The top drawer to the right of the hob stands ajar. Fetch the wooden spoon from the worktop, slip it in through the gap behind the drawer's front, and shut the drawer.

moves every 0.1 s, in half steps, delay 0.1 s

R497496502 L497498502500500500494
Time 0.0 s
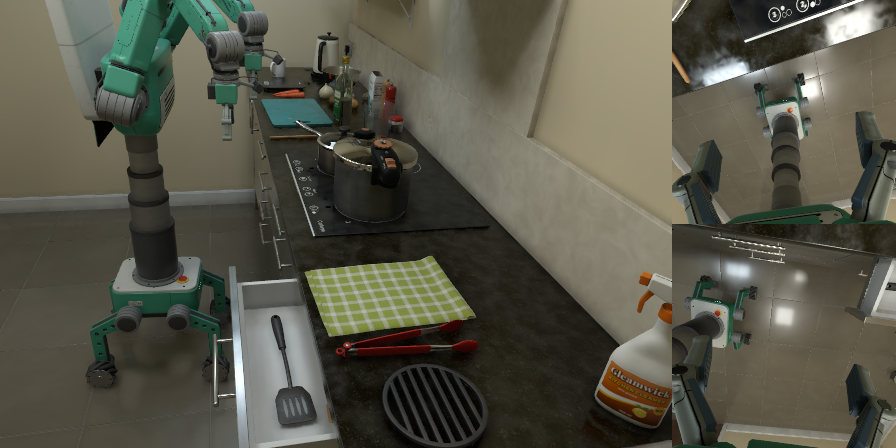C528 R434610577500600500513500401116e380521633 L439609668500600500512500401116e384529728

L503500514501500497500
L515506535502498495482
L530512561502496492500
L542518582500496488470
L550522596501494486500
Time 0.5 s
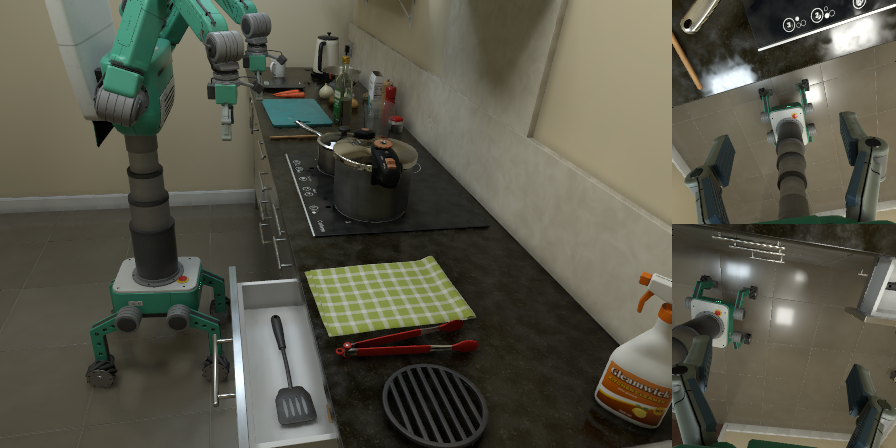C528 R434610577500600500513500401116e380521633 L443611676504600501514501401091e383528731

L553522601503494485488
L552522599503494485500
L551524598503494485487e512504541
L552526599505494484500e515508539
L552526599505494484486
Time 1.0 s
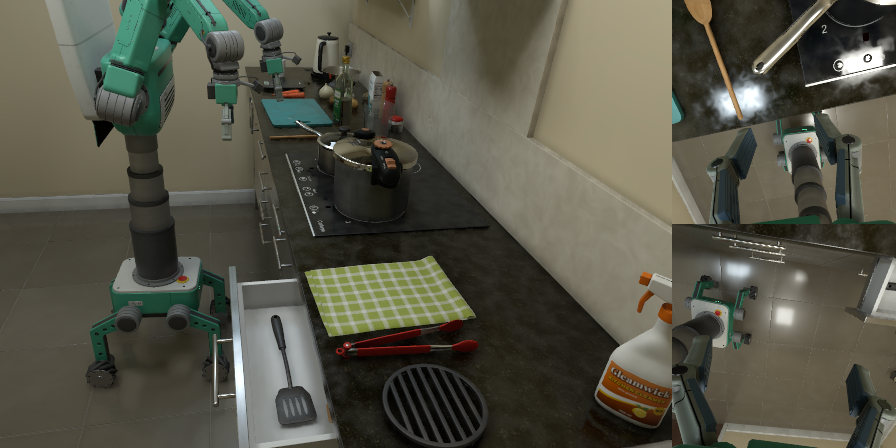C528 R434609577500600500513500401116e380521633 L459619704518598504520500402059e385528745

L550534596505494484500
L547544591505494484495
L542558582504494486500
R498498501 L538570575501496490500
L532582565
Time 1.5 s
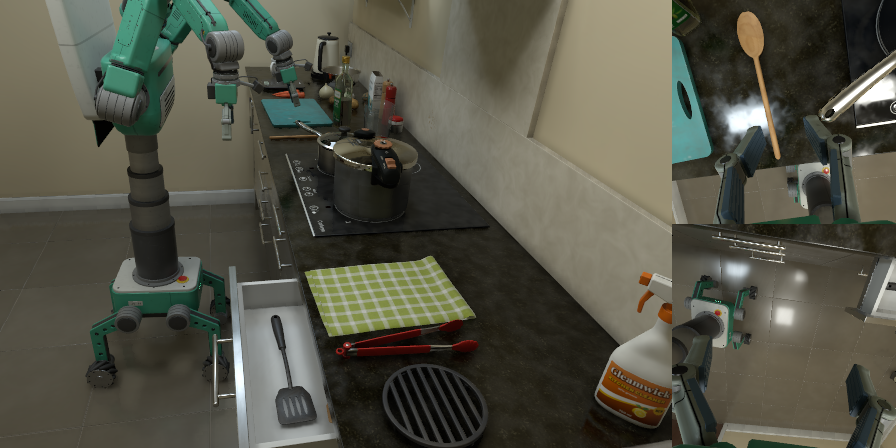C528 R434609577500600500513500401116e380521633 L471630724529596507524500403042e389530749

L525588552
L518576536
L509556520
L503530510e521520500
L498510504e510510501
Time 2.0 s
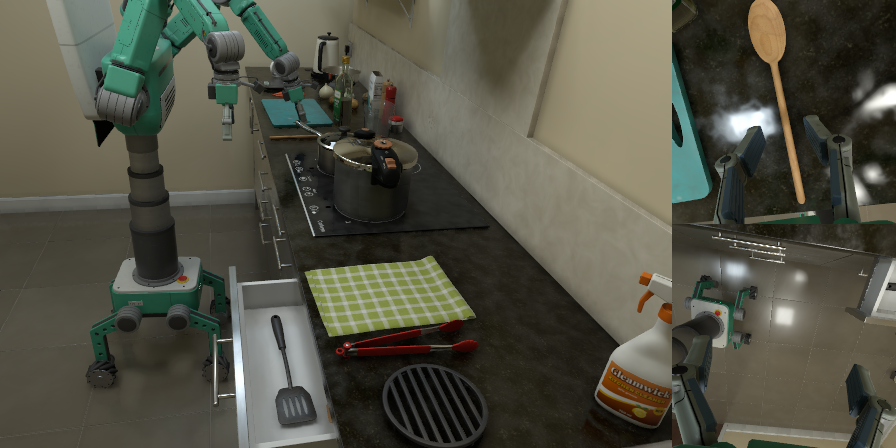C528 R435610577500600500513500401116e380521633 L476649734530595507524500403042e399540751

Le505506502
hold
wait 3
L497494502
hold
hold
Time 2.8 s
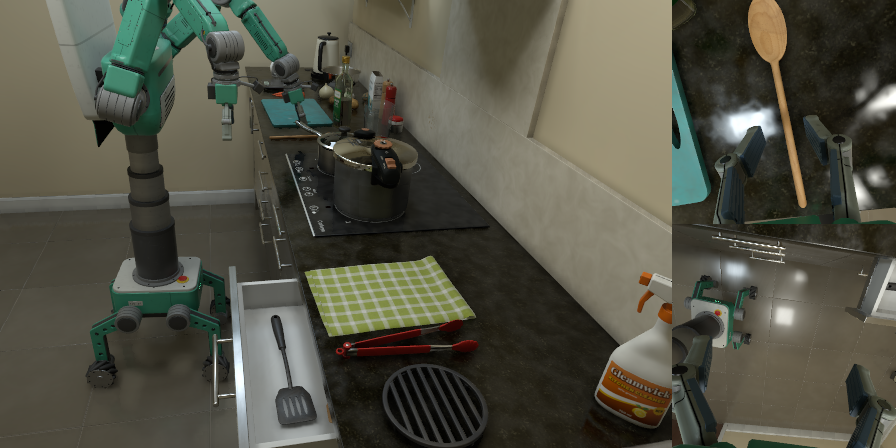C528 R434610577500600500513500401116e380521633 L476650735530595507525500403042e400540751

hold
L497516499
L497536499502500499500
L498554501
L499556503
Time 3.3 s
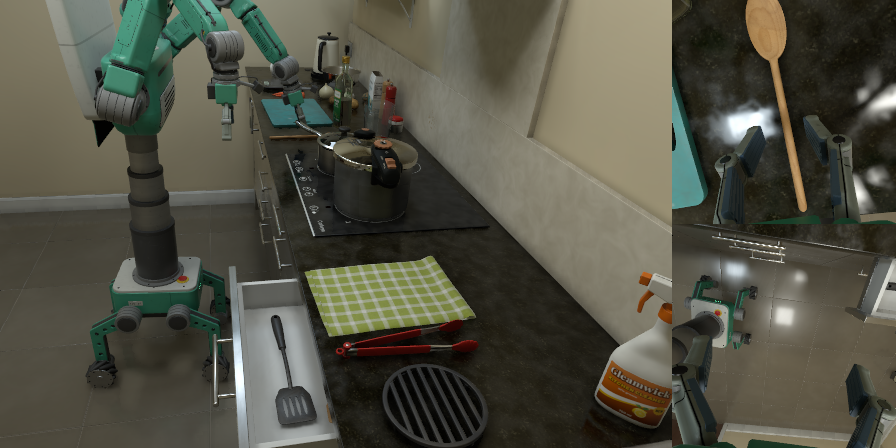C528 R434610577500600500513500401116e380521633 L476653734530595508524500403042e402542749

L498548501500502500500
L498534501
L498516501
hold
hold
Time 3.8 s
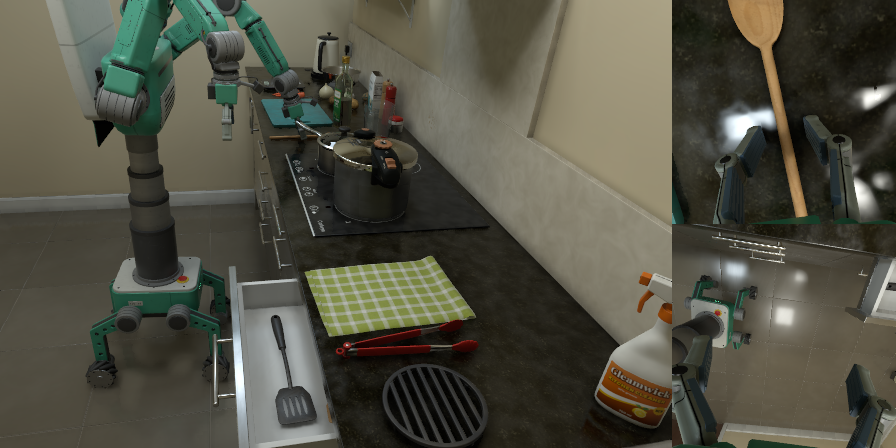C528 R434610577500600500513500401116e380521633 L476665734530595508524501403042e407548745

L498498501500500500466
L498498501
hold
hold
hold
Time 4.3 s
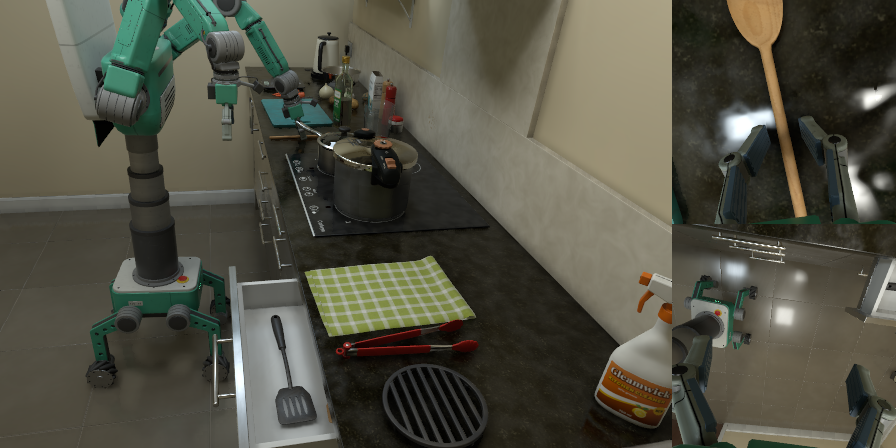C528 R434610577500600500513500401116e380521633 L476665734530595508524501403022e407548745

hold
hold
L497496502499500498496
hold
hold
hold
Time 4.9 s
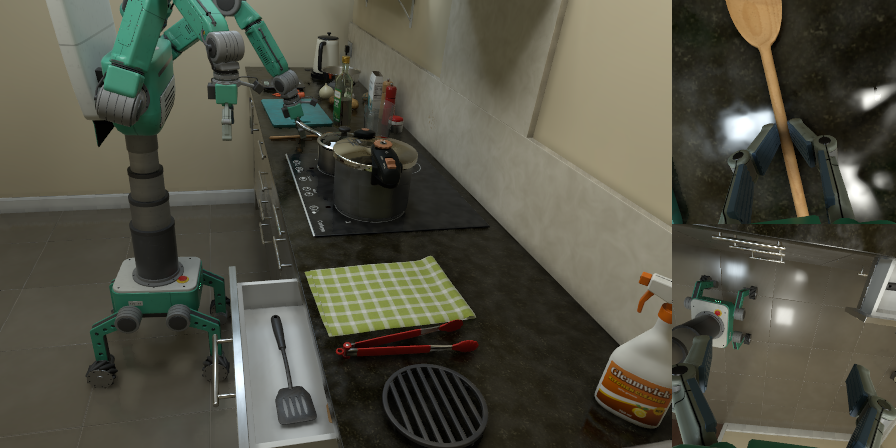C528 R434610577500600500513500401116e380521633 L476665734530595508524500403011e407548745

L498498501
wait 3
L496472500
L496446500500502500500e481478527
L492426498500516500500e472468548
L486422496500530500500e468468564
L485418494500538500500
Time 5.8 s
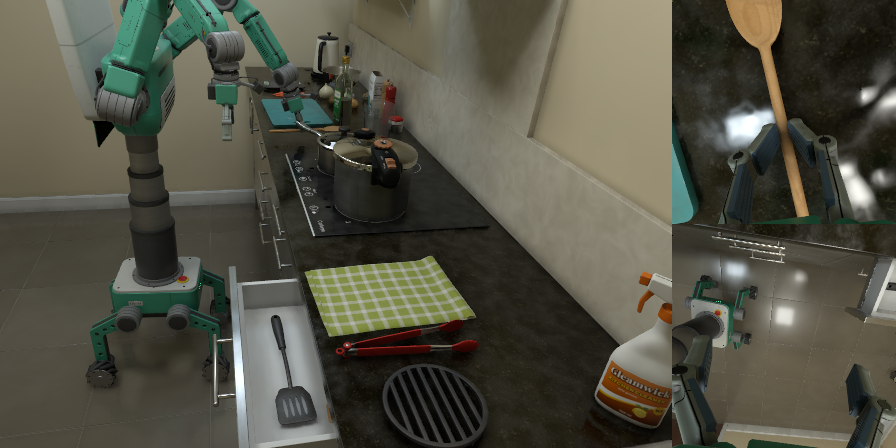C528 R434610577500600500513500401116e380521633 L476656734531595506520500402011e403543750

L484422493500540500500
L481430488500540500500
L482438480500540500500
L482448473500540500500
L482458469499540503500
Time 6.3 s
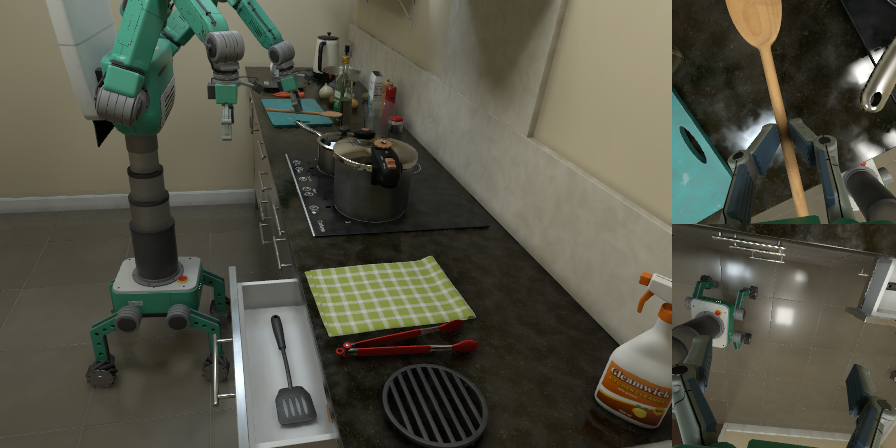C528 R434610577500600500513500401116e380521633 L472638731531595496485501401011e393536766

L482466464499540503500
L483472461500540500500
L482478455499540498500
L481480451500540500500e515520522
L479484447500540500500
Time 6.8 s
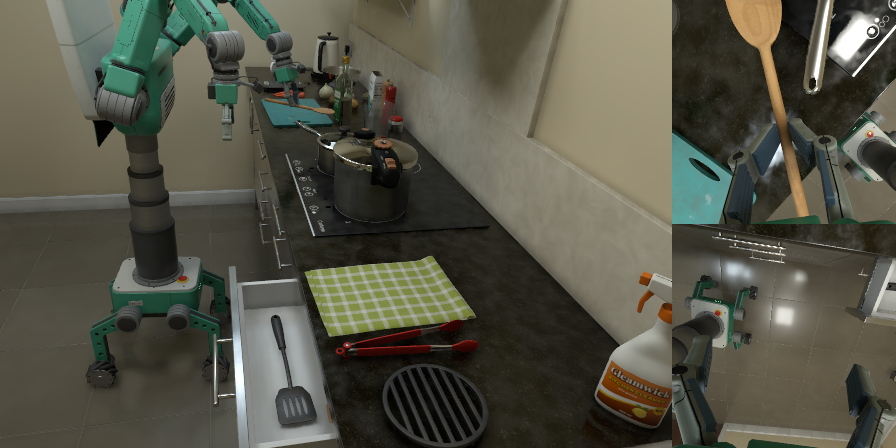C528 R434610577500600500513500401116e380521633 L467629720527595484448501415011e393539775

L480486445498540501500
L479490443498540501500
L480490445500540500500
L480490445500540500500
L480490445500540500500
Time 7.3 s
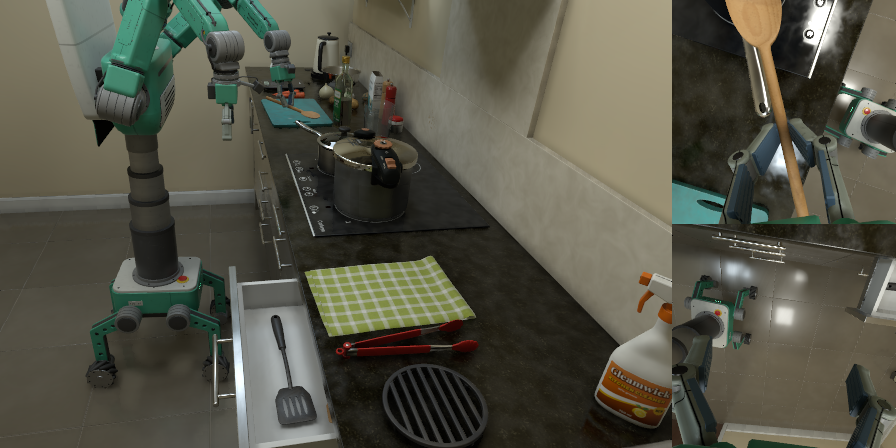C528 R434610577500600500513500401116e380521633 L463627707520595477423500436011e396542775

L481490446499540498500
L479492447498540501500
L479492447498540501500
L481492451500538500500
L485492461499530498500
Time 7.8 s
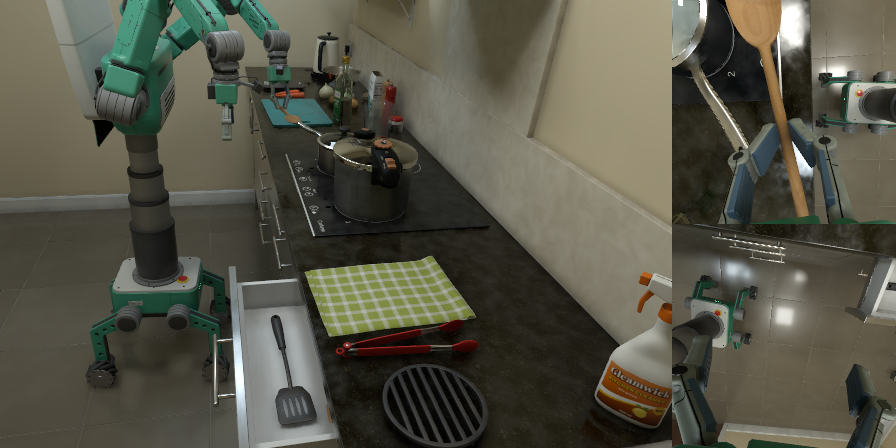C528 R434610577500600500513500401116e380521633 L458625693510595471405500467011e402547772

L488492470499522498500
L491496484498512501500e514518497
Le510514501
hold
hold
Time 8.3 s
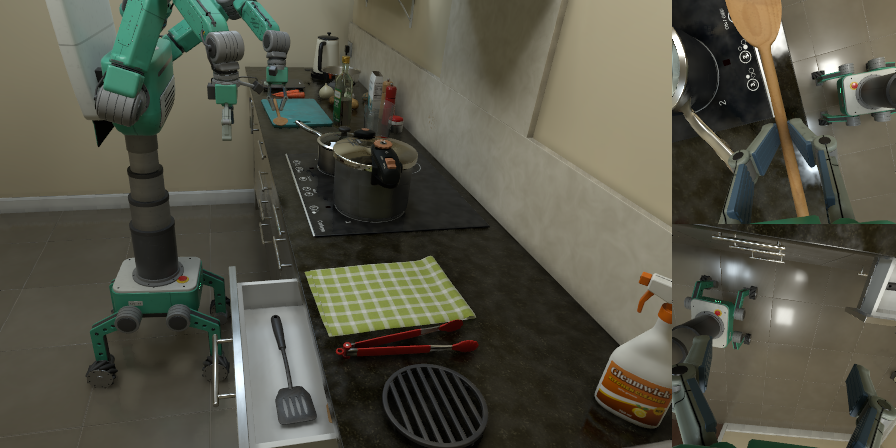C528 R434610577500600500513500401116e380521633 L456625687505595469401500484011e405550770

L497496502
hold
B500499500
B500495500
B499489500
B499482500
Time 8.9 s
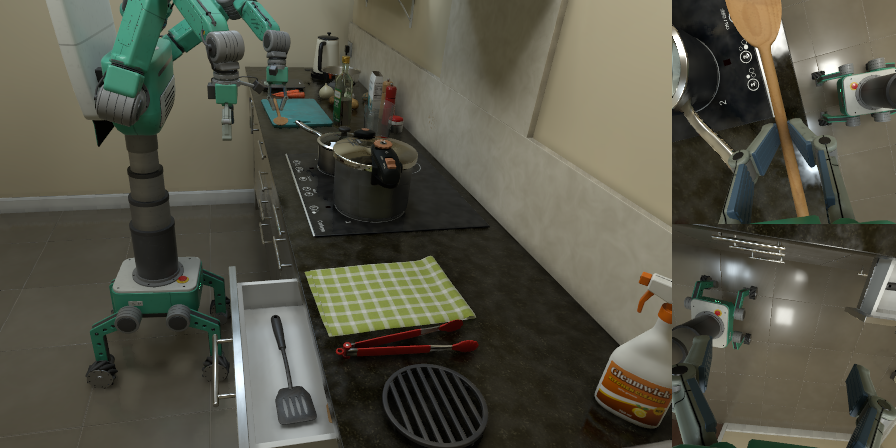C528 R434609577500600500513500401116e380521632 L456624687505595469401500484011e405550769

L498496492502500499500 B499476500
B498470500
B498465500
B497460500
B497455500
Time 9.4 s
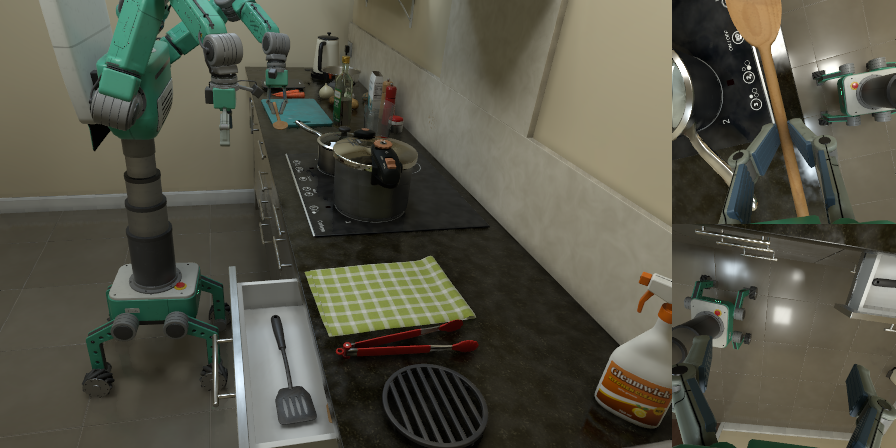C528 R435609564500600500513500401116e381521618 L457624674505595469401500484011e406550755

B497450500
B497446500
B497441499
B496437499
B496434500
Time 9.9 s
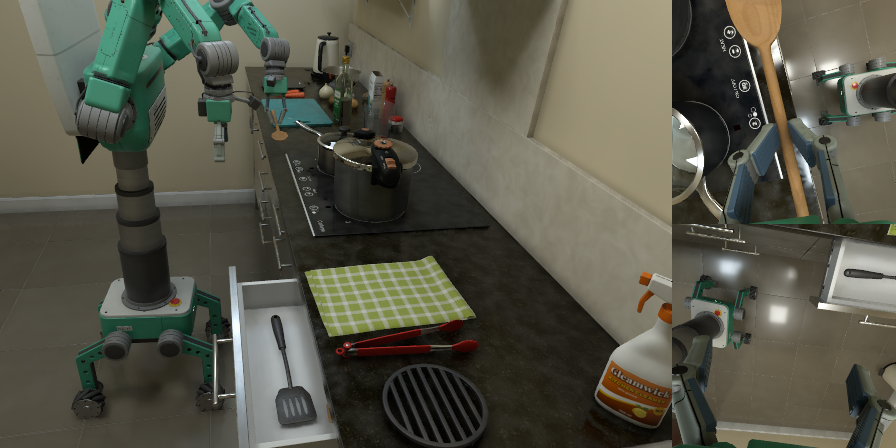C528 R437609538500600500513500401116e382521592 L459624648505595469401500484011e408550729

B496431500
B496428500
B496426499
B495425499
B495423500
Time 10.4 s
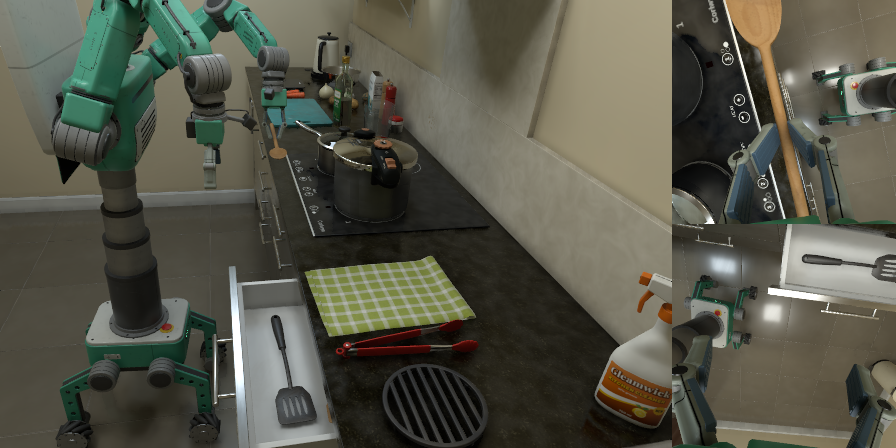C528 R439609501500600500513500401116e385521557 L461624611505595469401500484011e410550694

B495422500
B496422500
B495422499
B495423500
B495424500
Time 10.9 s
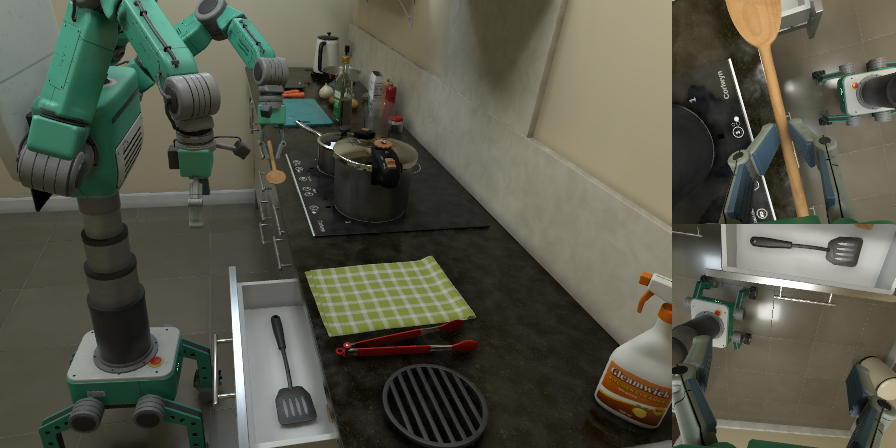C528 R441609461500600500512500401116e387521517 L464624571505595470401500484011e413550654

B496426500
B496428499
B496430499
L498498504 B496433500
B496437500
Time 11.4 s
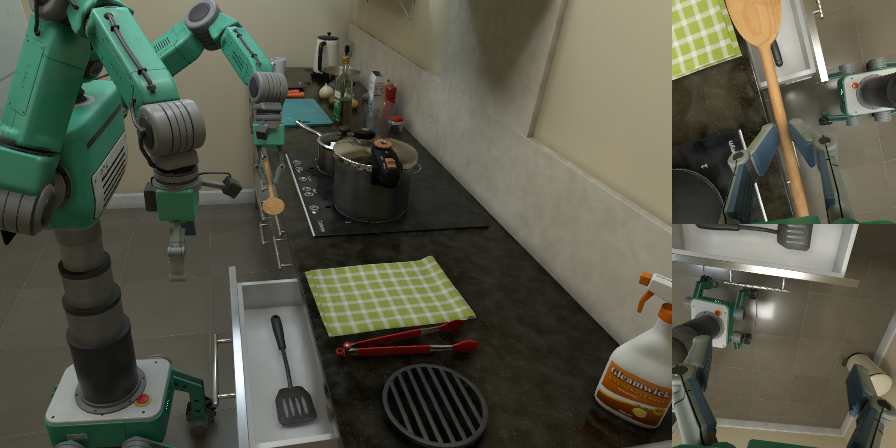C528 R444610422500600500512500401116e389521479 L466624532505595470401500484011e415550616

B497441500
B497445499
B497449500
B497454500
B498459500
